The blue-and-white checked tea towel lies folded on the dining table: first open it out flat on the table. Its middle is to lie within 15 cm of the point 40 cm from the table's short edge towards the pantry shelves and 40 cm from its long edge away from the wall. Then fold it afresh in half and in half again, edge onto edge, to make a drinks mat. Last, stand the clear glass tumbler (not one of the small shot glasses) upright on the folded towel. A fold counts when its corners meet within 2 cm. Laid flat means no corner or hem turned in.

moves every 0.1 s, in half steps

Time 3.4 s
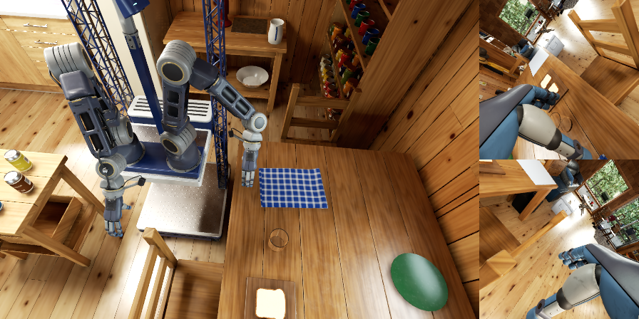C555 R399713331500600500491500400080t513490603i518589604m503590605r489590602e374609410 L507708380500600500509500600081t513510603i518411604m503411605r489410602e452609414

R499498503 L499498503
Lt500501500i500498500
Lt500507497i500492496m500495498r500498499
Lt500514493i500486492m500490494r500492496
Lt499517489i500481487m500483488r500488493
Lt500514488i500485489m500487490r500483488
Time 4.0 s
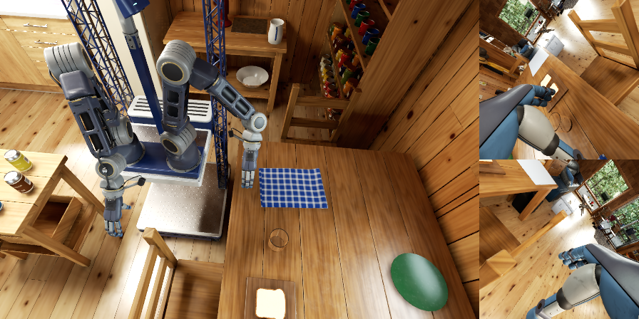C555 R399713331500600500491500400080t513490603i518589604m503590605r489590602e374609410 L507708380500600500509500600081t512525595i518396596m503398597r489401597e452609414

Lt500508492i500491491m500491493r500487490
Lm500494495r500492493
Lt500501498m500496497r500496497
Lt500501500i500501501m500499500r500501500
L506504493500498500500t500494506i500510508m500510508r500505504
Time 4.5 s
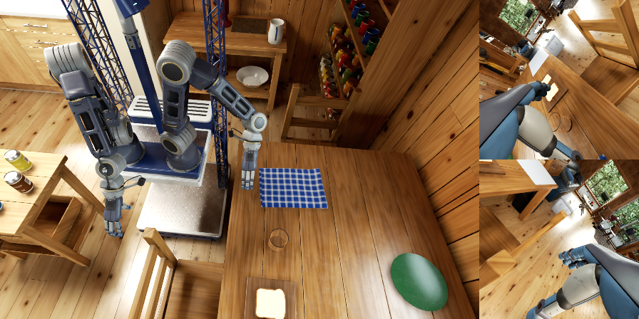C555 R399713331500600500491500400080t513490603i518589604m503590605r489590602e374609410 L508708380500600500508500600081t513531590i518391591m503390592r489391589e452609414

L514514482500496500500t500492508i500503503m500502502
L528528466500492500500t500491506i500504502m500502500r500505504
L539540451500488500500t500500499i500505503m500505503r500505504
L546548440500486500500t500501499i500505504m500504504r500505504
L550550434499484498500i500503503
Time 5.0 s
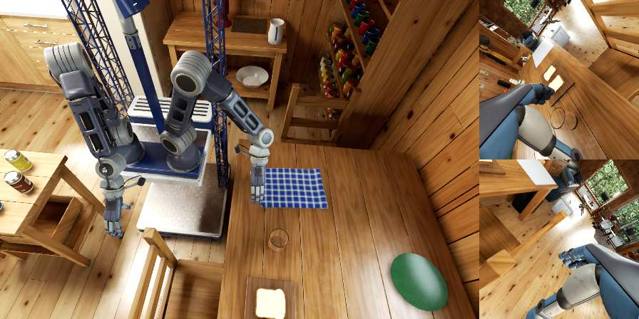C555 R399713331500600500491500400080t513490603i518589604m503590605r489590602e374609410 L517718367499600501499499600081t513525595i518400597m503398598r489399596e463613406

L550550434499484498500t500498501i500502501m500502502
L551550436500484500500t500497502
L551550436498484501500t500494503i500505502m500504501
L550550434497484499500t501482507i500512504m500508502
L550550434499484498500t500497502i500499500m500501501
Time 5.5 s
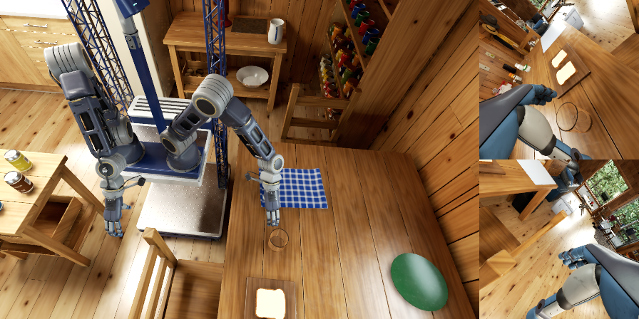C555 R399713331500600500491500400080t513490603i518589604m503590605r489590602e374609410 L531733349499600500484500599081t513513601i518408601m503404600r489400596e479623393

L551550436499484498500t500492503i500501501m500502501
L547548437499486498500t500508497i500493498m500496499
L545544443499486498500t500507497i500496498
L534532455500488500500
L522520473500492500500
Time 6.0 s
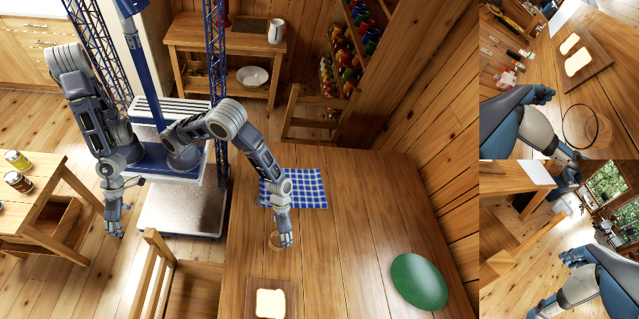C555 R399713331500600500491500400080t513490603i518589604m503590605r489590602e374609410 L542744333499600501472499596081t513520598i518401598m503401600r489400596e490635381

L512510487
hold
hold
hold
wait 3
L499494503
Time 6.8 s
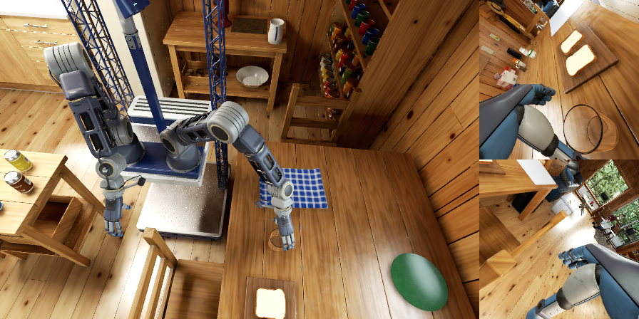C555 R399713331500600500491500400080t513490603i518589604m503590605r489590602e374609410 L543745332500600500471500596081t513520598i518401598m503401600r489400596e491637380

hold
hold
L499502503
L500520504
L501540504
